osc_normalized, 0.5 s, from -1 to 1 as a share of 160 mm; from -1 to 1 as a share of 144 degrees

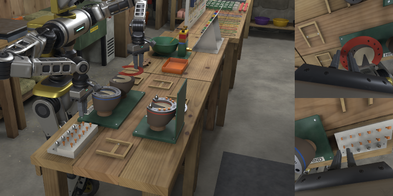R 257 -314 957, 0 0 -100, -5 -100 0, 17. L 372 103 1027, 1 1 -100, -51 -86 -1, 23. Base. Camera 840 -1457 1653, -23 87 -44, 96 27 2

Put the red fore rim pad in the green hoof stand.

[0.000, 0.000, 0.000, 0.000, 0.000, 0.000, 0.69, -0.153, -0.164, -0.091, -0.004, -0.002, -0.067, 0.66, 0.000, 0.000, 0.000]
